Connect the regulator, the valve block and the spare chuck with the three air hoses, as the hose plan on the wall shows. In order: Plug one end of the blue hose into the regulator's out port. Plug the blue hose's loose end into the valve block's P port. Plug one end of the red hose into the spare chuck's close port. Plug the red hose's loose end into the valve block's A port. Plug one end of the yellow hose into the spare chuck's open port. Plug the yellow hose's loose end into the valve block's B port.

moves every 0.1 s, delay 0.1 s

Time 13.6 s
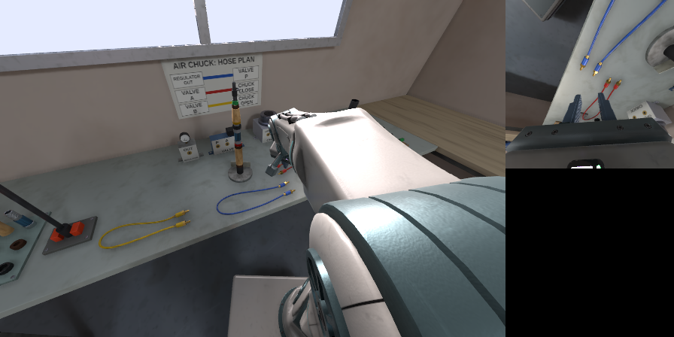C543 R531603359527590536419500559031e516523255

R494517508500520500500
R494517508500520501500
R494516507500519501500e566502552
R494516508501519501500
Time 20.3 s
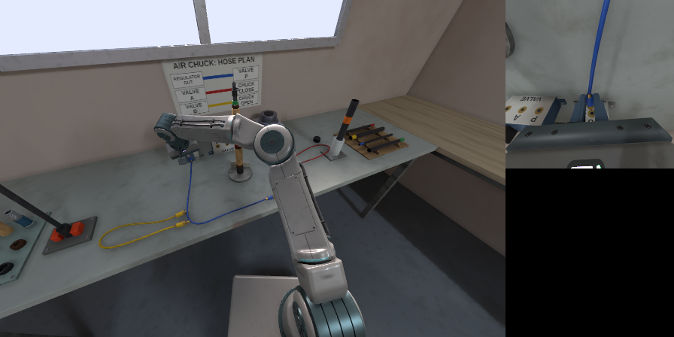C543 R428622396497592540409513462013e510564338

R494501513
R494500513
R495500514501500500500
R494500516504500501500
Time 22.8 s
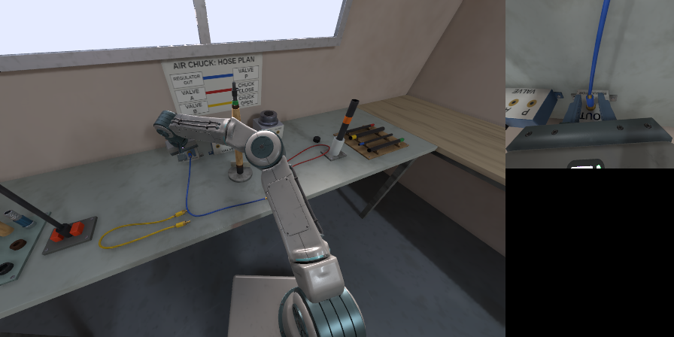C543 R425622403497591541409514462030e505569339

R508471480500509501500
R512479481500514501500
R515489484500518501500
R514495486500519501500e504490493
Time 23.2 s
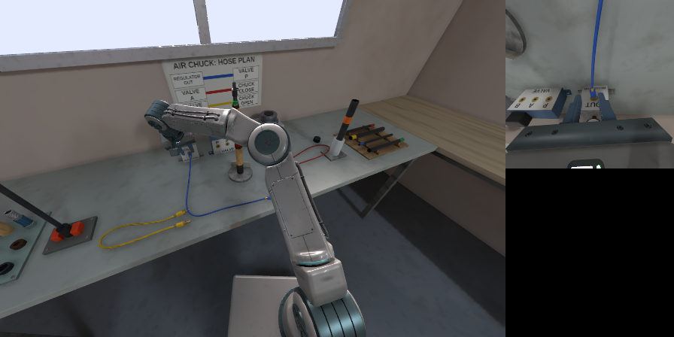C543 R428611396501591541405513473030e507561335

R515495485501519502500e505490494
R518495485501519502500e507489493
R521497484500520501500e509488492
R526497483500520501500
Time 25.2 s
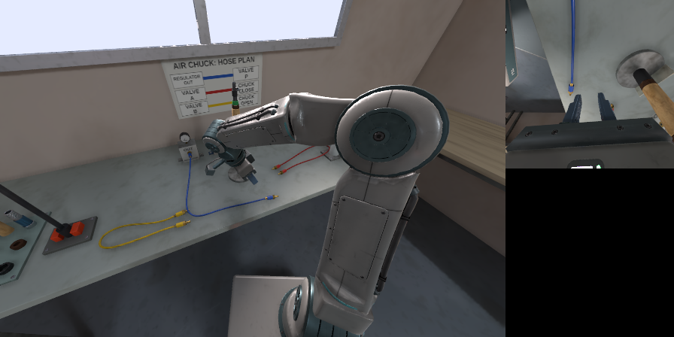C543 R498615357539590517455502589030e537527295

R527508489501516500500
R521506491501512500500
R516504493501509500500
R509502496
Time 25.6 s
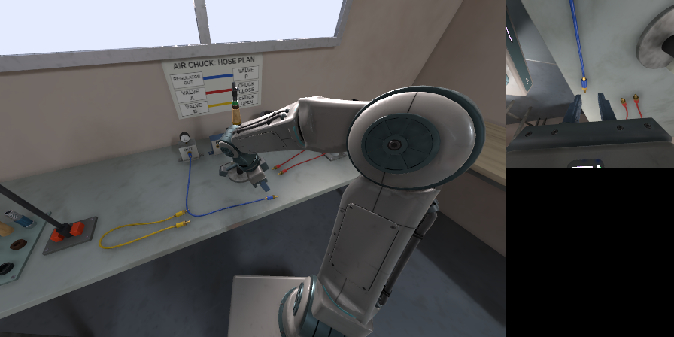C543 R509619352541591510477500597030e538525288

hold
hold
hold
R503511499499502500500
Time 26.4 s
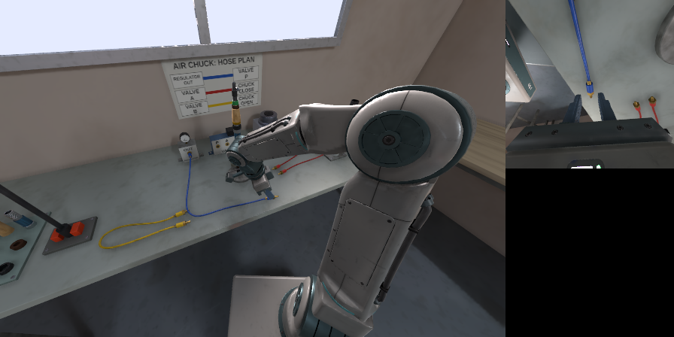C543 R513628350542590507484500599030e539526292

R501520500e506507517
R500512500
hold
hold
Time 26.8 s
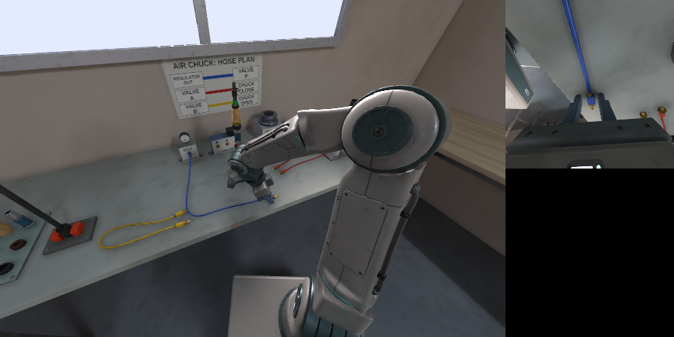C543 R514634350542591506485500599030e541529298

R500500500500500500470
hold
hold
hold
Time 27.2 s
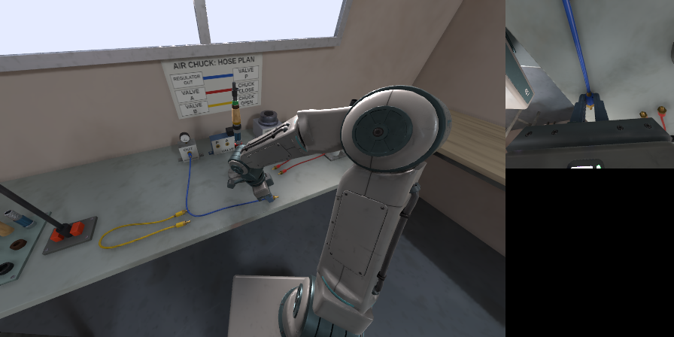C543 R514634350542591506485500599014e541529298

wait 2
R500488500
R499475500500499500500
R494467502498494499500
R488467506496488498500
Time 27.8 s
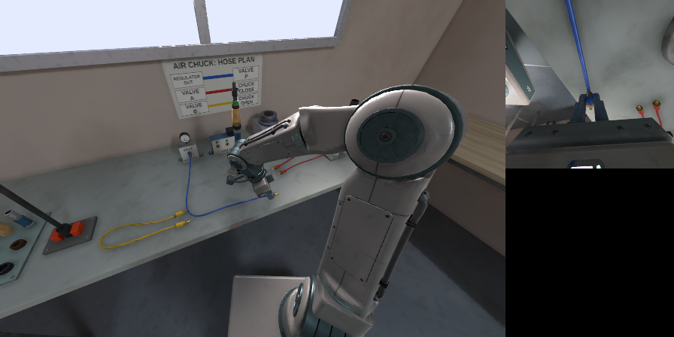C543 R513628350542591507483500599014e540527294

R484473508494484498500e500500501
R482480508494482498500e502503510
R481486509494481497500
R479487510494481497500
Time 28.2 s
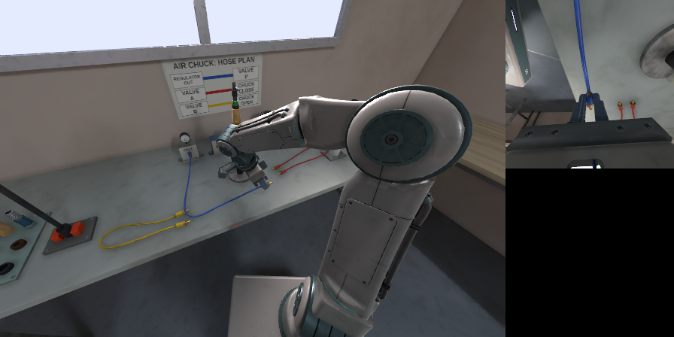C543 R507618353543590509461509592014e539527292

R478488510493481497500
R478489512494481496500
R476491512494481496500
R475492513495481495500e493513526
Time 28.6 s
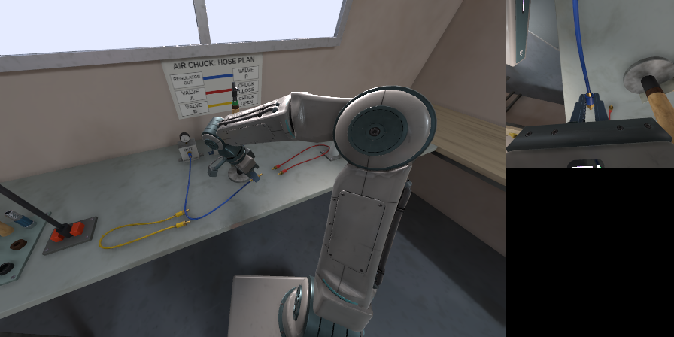C543 R498613358544589513439519577014e538529300

R474493514495481494500e491515528
R473494515495481494500
R472496515495482494500
R472497516496482493500
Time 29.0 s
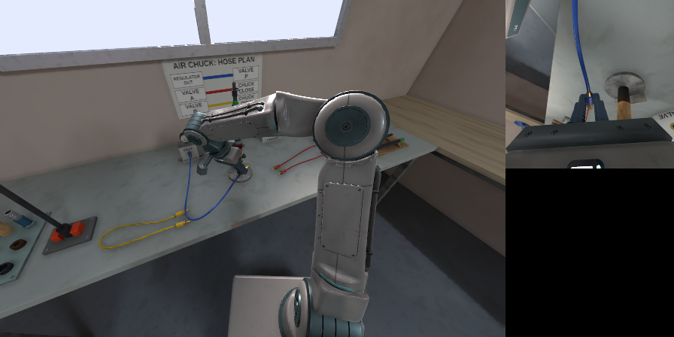C543 R487610364547586519423530556014e535535311

R471498516496481493500
R471499517496481493500
R472500519497481493500e479518521
R473501520497481492500e479519519
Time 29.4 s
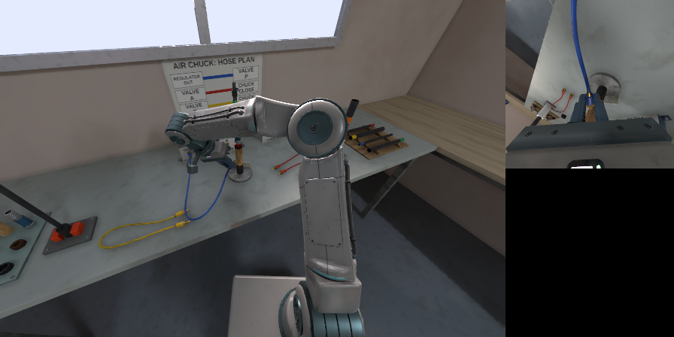C543 R475609371549583526414541531014e526541320

R476503521498482492500e479518516
R478504522498482492500
R481506525499482491500
R484508526499481491500
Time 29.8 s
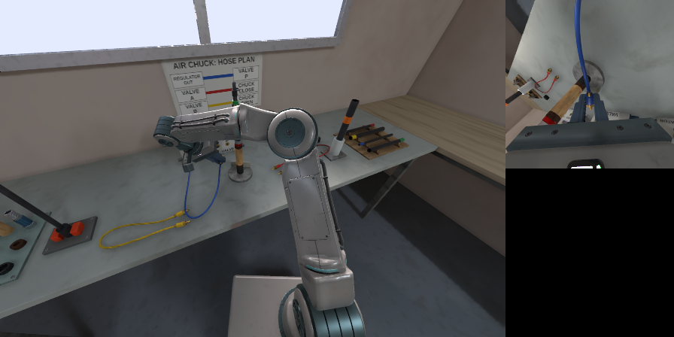C543 R465610380551578536415552507014e518549327

R488512529500481491500
R492513531501482491500
R494515532501482490500e494515511
R494515532501483491500e496515512
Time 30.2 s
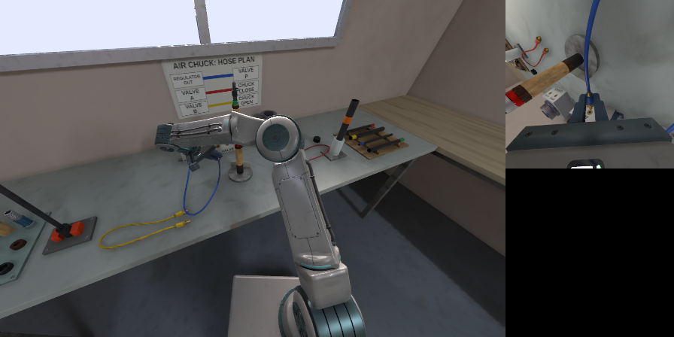C543 R461615392550571549424563486014e512555331

R496515533501486493500e497515511
R497514532501489495500e496514510
R499513529501494497500e496515510
R499509524
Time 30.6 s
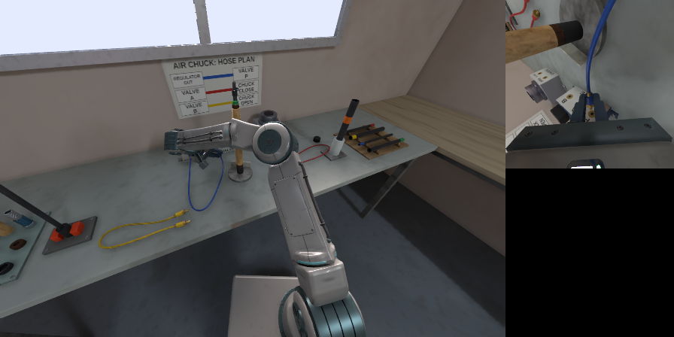C543 R459621405546566559434570473014e510561336

R500506514
hold
hold
hold
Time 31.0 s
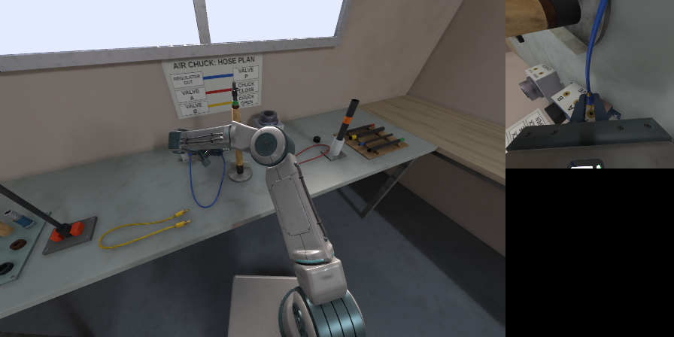C543 R459624411546566559434571473014e509565338

hold
R498499503500499500500
R497498506
R495499510
R495499512
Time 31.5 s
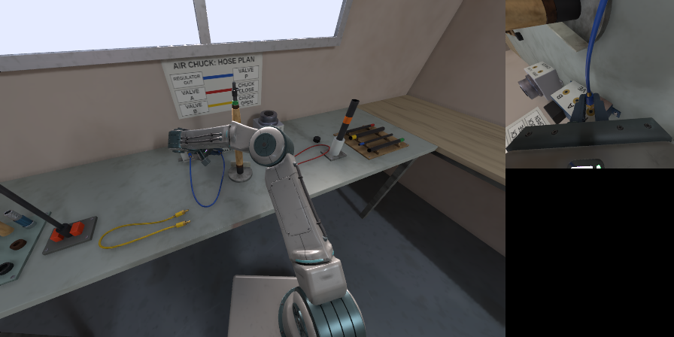C543 R459623412546566560435570472014e508565338

R494500513501499500500
R495500513
R493500515502497501500
R493500516503496501500
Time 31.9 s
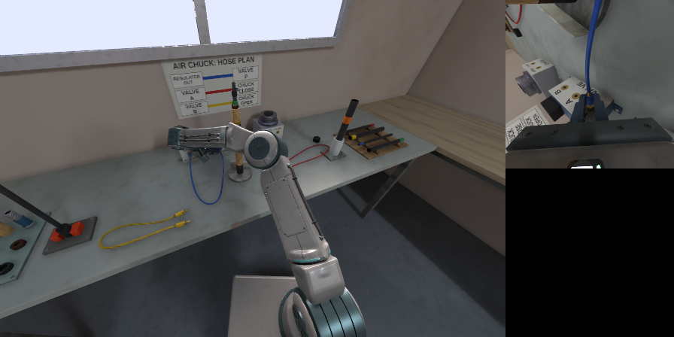C543 R457623417546566560435571472014e505568340

R494500513
R494500512
R494500511
hold
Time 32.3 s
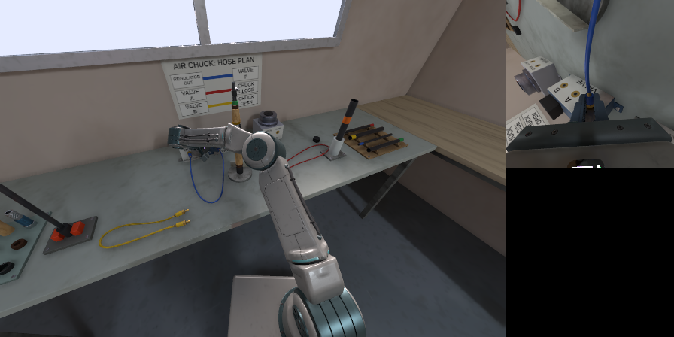C542 R456623419546565560435571472014e503570340

R495500509
R497500503502499501500
R499500497500500500500
R500499496499500500500
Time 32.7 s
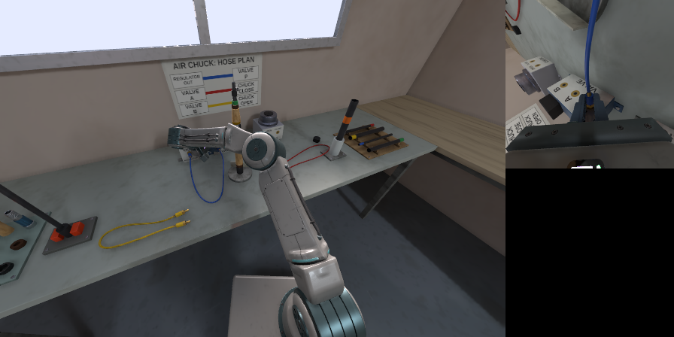C543 R456623418546565560435571473014e504570340

R500499496499500500500
hold
hold
R500499496499500500516
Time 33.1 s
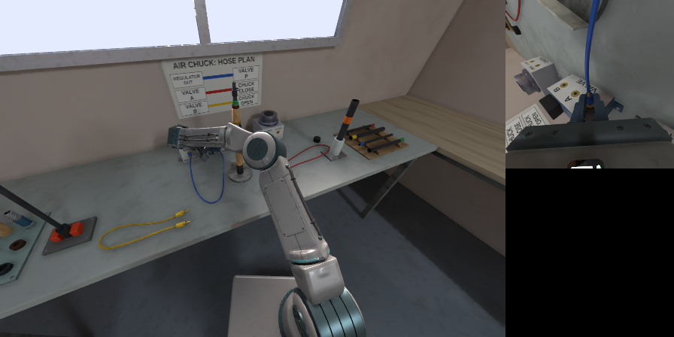C543 R456623418546565560435571473014e504569339

hold
hold
hold
R501500500500501500500
hold
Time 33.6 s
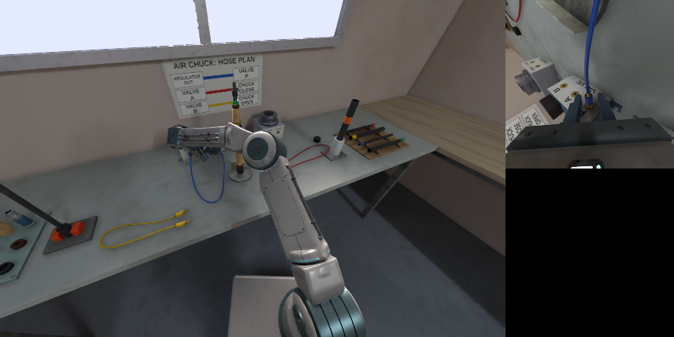C543 R456623417546566559435571472030e504569339

hold
hold
R494493493e499498498
R490485483500499500500e499492495
R491479470499496502500e509479490
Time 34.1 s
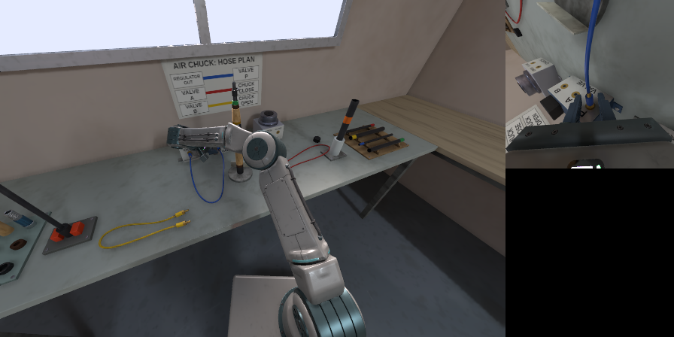C543 R456623416547566559435571473030e504569339

R498479462498493503500e523468485
R509484455497488505500e539460482
R517491451496485506500e552457477
R524494450495483507500e557458472
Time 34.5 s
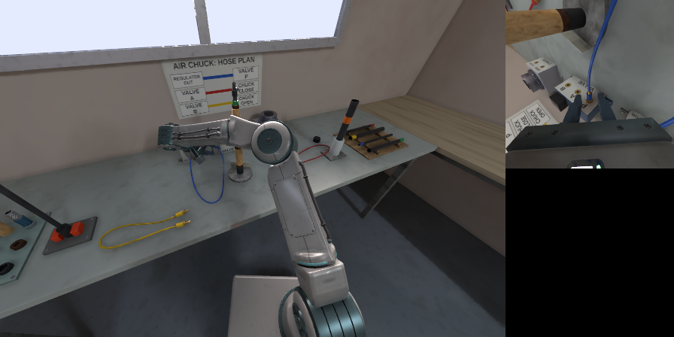C543 R454615402538569562435568464030e512557333

R524495450494482507500e557462467
R524496454493482507500e555467464
R525497459493482507500e554474464
R526498466493482507500e555482467
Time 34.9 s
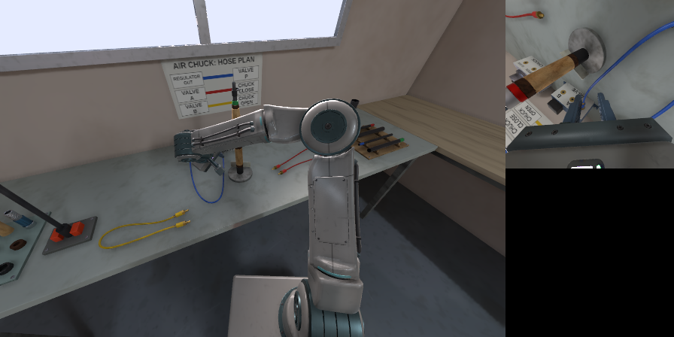C543 R463613381515576564441558445030e535541320

R527498473493482506500e557493474
R527498480492482505500e560505484
R528499486492482505500e563517494
R529499493492482505500e564527502
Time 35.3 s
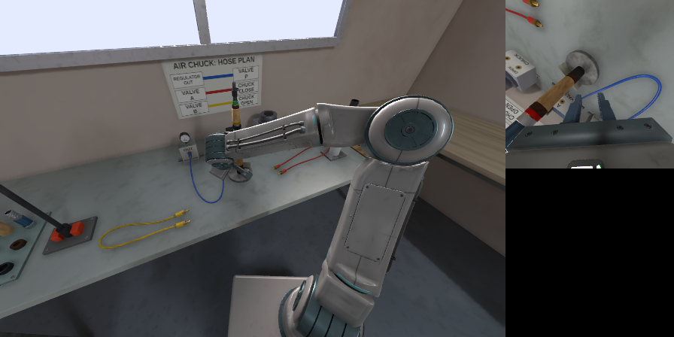C543 R474612369493582557453548426030e557537309

R530499498492482505500e562535506
R530499503492482504500e557541508
R530501506492482503500e550545510
R530502509492481503500e542547511
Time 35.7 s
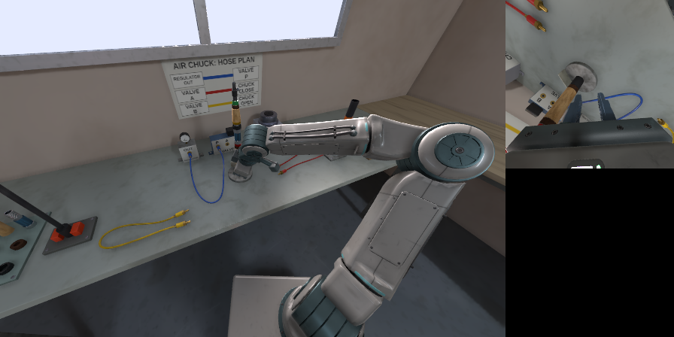C543 R486611367474586544471536411030e582550310

R530503511492481502500e535547512
R530504514493482501500e526544513
R529504516493482501500
R529505519492481501500
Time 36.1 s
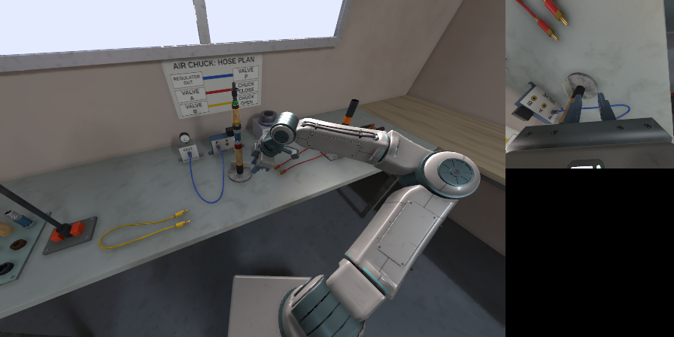C543 R498612371462589526495526403030e597570315

R529506521492481500500
R528507524492481499500
R529507526493482499500
R529508529493482498500e487522524
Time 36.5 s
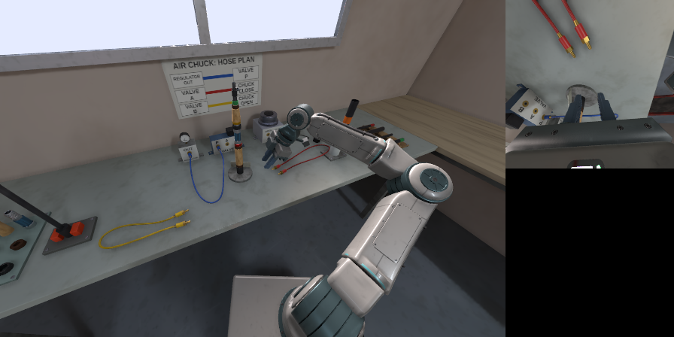C543 R511614380457590505521515403030e600583321

R529508529493482498500
R526507527493482498500
R524506524494484499500e478502519
R519505520496487499500e480493513
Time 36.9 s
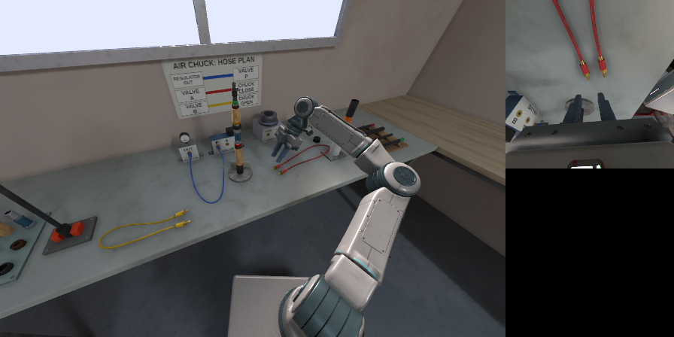C543 R523618391460590484545505411030e594591331

R515503515497491498500e483489508
R508501508e490492504
hold
R500500500500500500500
